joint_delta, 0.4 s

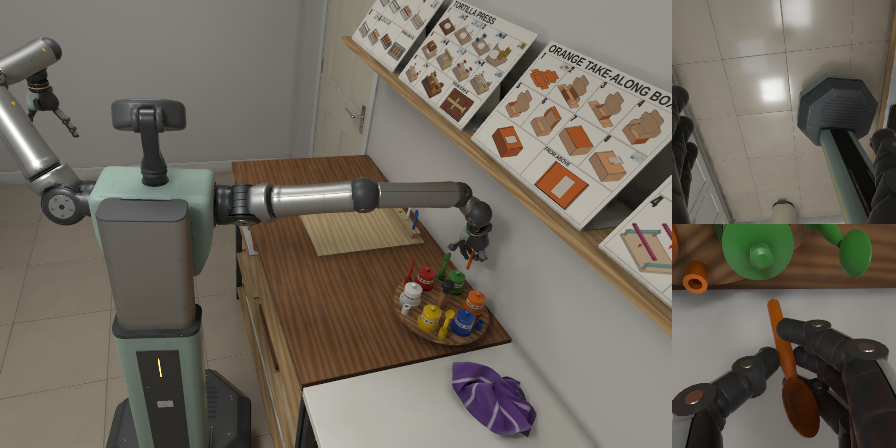R joints 40 115 -87 29 -45 58 19, 26 -980 176, 30 -33 -89, 91 38 17, 7, tips 0 -11 144, 23 4 145, 0 14 147, -23 5 145. L joints -18 147 21 87 -84 53 -159, 490 413 319, 0 0 -100, 0 -100 0, 126, tips 0 76 145, 23 -74 147, 0 -74 147, -23 -74 147. Torso joints 684. Base. Camera -1092 -252 1104, 80 -18 -58, -14 -98 12

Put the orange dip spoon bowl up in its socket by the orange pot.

R637454203367763625708493t500506498i500500500m500490496r500500500 L500500500500500500500500
